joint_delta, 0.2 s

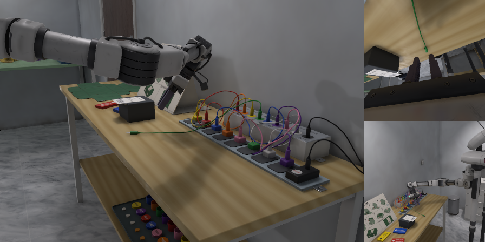R joints 14 76 -83 73 108 -104 69, 686 257 104, -55 10 -83, -12 -99 -4, 22. Torso joints 682. Base. Camera 536 -773 368, 20 93 -30, 98 -21 0

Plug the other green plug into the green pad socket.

R493475468485559508521500 B500500500
